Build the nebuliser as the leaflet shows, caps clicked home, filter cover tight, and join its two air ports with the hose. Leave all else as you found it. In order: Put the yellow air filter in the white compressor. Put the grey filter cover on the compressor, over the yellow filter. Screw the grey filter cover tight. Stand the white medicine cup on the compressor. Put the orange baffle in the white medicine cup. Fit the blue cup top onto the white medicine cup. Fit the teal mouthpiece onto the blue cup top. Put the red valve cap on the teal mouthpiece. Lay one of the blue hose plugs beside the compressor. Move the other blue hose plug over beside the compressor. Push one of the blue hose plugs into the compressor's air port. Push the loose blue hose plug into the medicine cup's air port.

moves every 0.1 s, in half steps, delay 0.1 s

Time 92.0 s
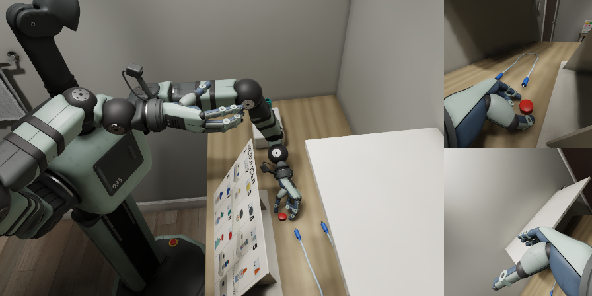C545 R487591378579503561560511421081t513490603i518589604m503590605r489590602e396582319 L521732402458570443419500559023t513486605i513437606m505464562r492466555e498641448

Lt500496500i500505500
Lt499496500i499506500
Lt499495500i499506500
Lt499495500i500507500
L496504501t499495500i500508499
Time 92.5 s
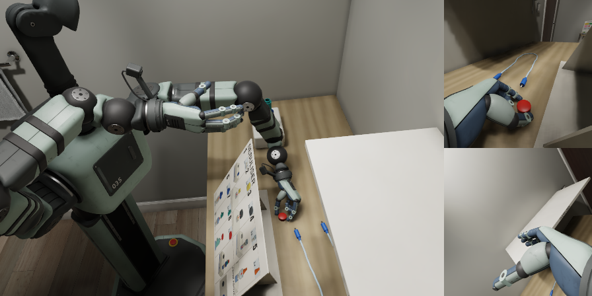C545 R487591378579503561560511421081t513490603i518589604m503590605r489590602e396582319 L521732401459570442419501559017t513482605i513441606m505464562r492466555e498642448

Lt500499500i500506499
Lt500493498i501510497m500500499
L497492506t501486496i502516495m500500497r500500498
L501458516503496500500t501482494i503519493
L512420530503490500500t501482495i502517494m500500497r500500497
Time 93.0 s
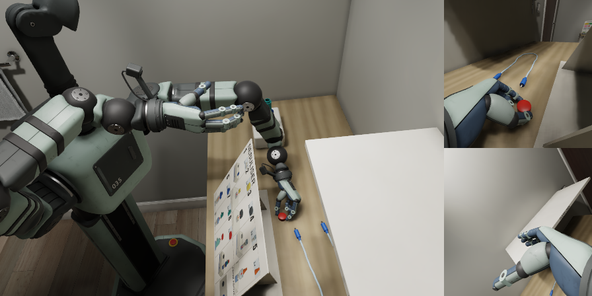C545 R487591378579503561560511421081t513490603i518589604m503590605r489590602e396582319 L521731402458570443419500559012t513479604i513445606m505464560r492466554e498638448

L522400551503484503500t500488497i501512497m500500497
L529396567503480503500t500492498i501508498r500500498
L533398577503478503500m500500497r500500498
L533400577503478503500r500500498
L530402580503476503500m500500498r500500498
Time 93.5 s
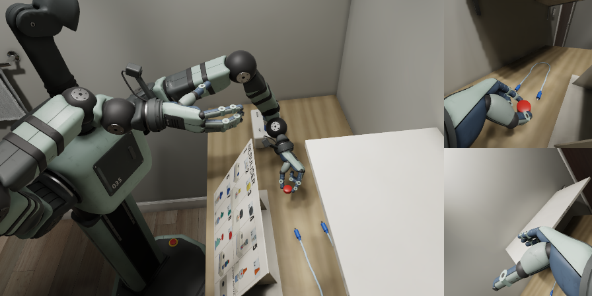C545 R486591378579502561560511421081t513490603i518589604m503590605r489590602e396582319 L528706417467571438410497544013t512480604i513444606m505464556r492466551e493614457

L521404585501474501500
L503412595500470500500e456432535
L485420603499466499500t501491498i501509498m500499499r500499499e451438536
L476428607497462497500t501489498i501511497e448444539
L470436610496460496500t502487497i502512496m500499499r500499499e448452542
